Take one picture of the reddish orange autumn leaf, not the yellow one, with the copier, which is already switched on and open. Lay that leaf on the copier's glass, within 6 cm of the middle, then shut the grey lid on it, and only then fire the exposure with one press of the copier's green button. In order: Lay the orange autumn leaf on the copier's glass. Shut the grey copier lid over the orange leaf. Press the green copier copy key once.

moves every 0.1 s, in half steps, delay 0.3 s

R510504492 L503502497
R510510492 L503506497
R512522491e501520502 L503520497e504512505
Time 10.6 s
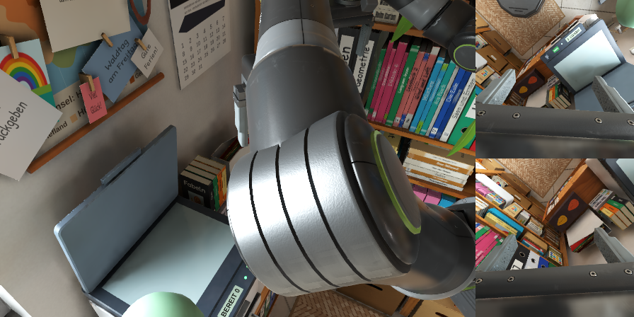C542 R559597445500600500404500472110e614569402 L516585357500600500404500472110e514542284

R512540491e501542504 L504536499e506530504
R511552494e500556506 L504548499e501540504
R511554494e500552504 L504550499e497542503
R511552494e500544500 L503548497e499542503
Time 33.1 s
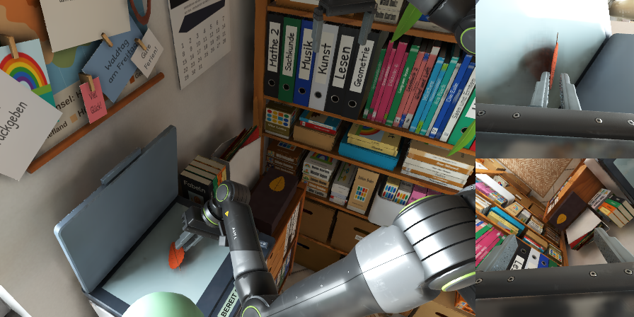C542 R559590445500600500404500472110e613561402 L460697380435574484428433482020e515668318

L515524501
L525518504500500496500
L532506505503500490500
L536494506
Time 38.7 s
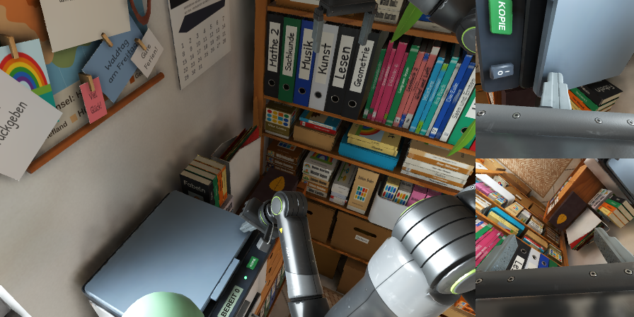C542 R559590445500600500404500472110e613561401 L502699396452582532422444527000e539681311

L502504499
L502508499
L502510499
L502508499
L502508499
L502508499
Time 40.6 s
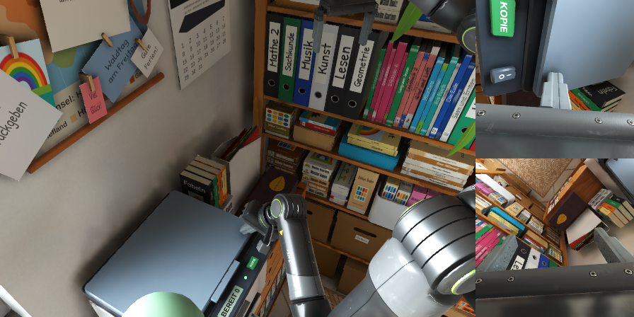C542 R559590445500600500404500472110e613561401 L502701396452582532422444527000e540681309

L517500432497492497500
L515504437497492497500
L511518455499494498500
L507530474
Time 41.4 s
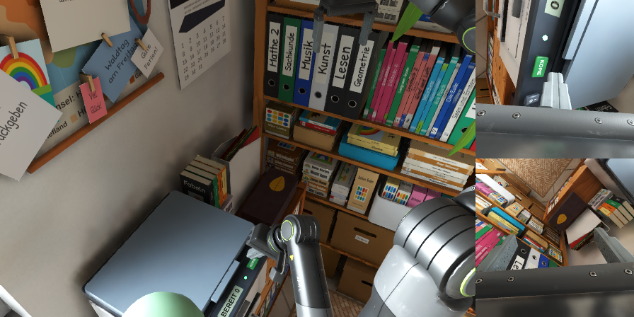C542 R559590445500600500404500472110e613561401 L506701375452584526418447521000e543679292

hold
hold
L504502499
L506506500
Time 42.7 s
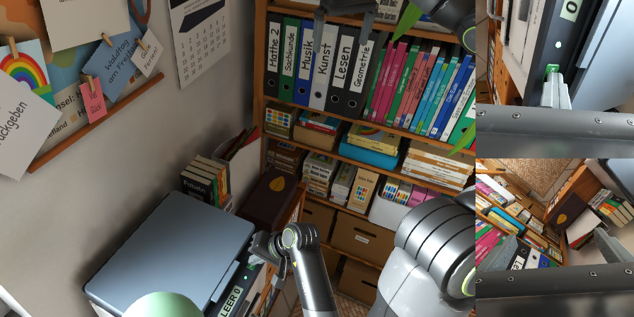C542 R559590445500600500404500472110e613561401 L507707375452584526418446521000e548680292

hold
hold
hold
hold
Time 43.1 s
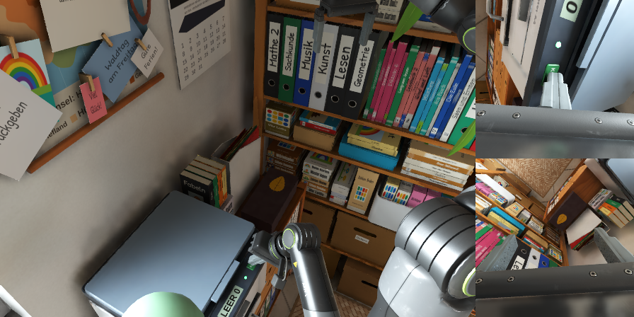C542 R559590445500600500404500472110e613561401 L507707375452584526418446521000e548680292

L502502499
L502490499499500498500
L504474499
L513458501
L525448504500500500533
L536438506
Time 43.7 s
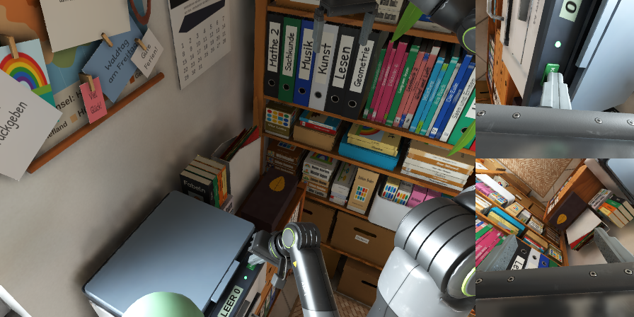C542 R559590445500600500404500472110e613561401 L507705376452584525418447521000e546680293

L541434506500500500540
L533446507500500500540
L521466505500500500540
L511484500500500500540
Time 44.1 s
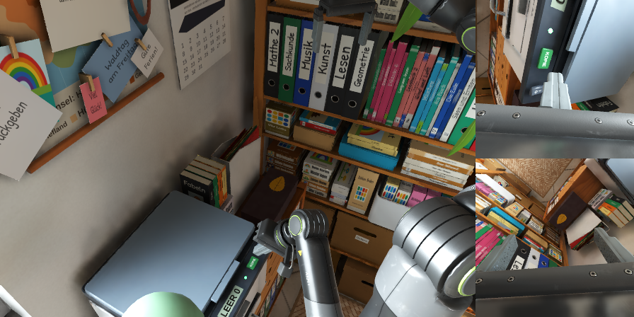C542 R559590445500600500404500472110e613561401 L513691377453584525418447521000e548682300

L506496498500500500540
L504500499501500502540
L504502499501500502540
L504502499500500500540
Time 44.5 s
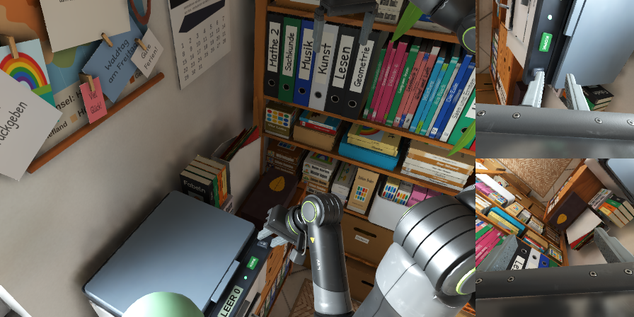C542 R559590445500600500404500472110e613561401 L516686378453584525417448521051e550683304

L502502499500500500530
hold
hold
hold
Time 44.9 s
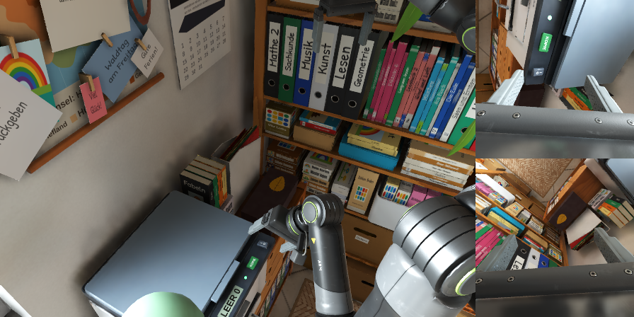C542 R559590445500600500404500472110e613561401 L516686377452584526418447521101e550683304

hold
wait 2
L504500499
L506500500
hold
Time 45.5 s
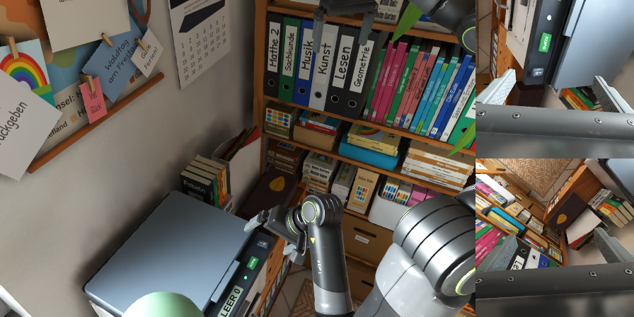C542 R559590445500600500404500472110e613561401 L516686378452584526418447521110e550683304

hold
hold
hold
hold
hold
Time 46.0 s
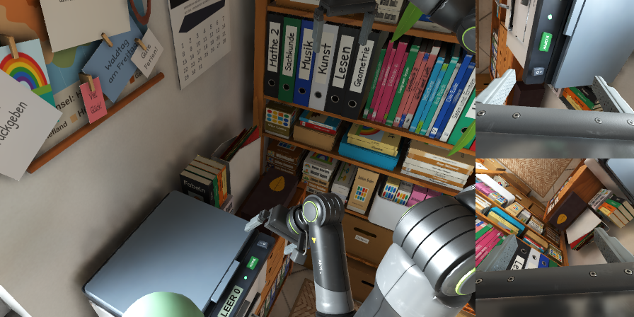C542 R559590445500600500404500472110e613561401 L516686378452584526418447521110e551683305

hold
hold
hold
hold
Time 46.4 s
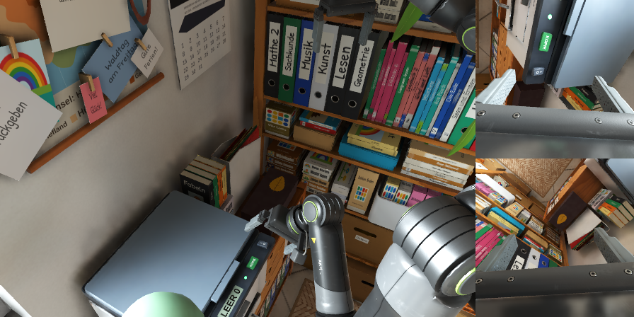C542 R559590445500600500404500472110e613561401 L516686378452584526418447521110e551683305

hold
hold
hold
hold
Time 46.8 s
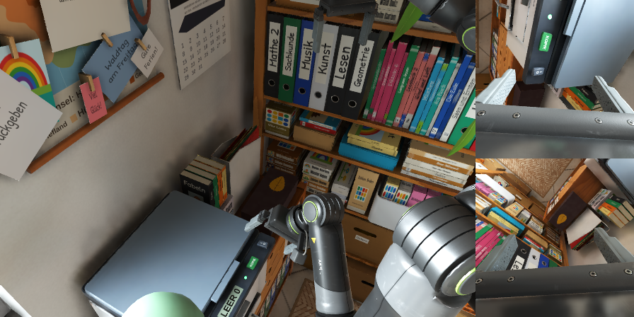C542 R559590445500600500404500472110e613561401 L516686378452584526418447521110e551683305

done
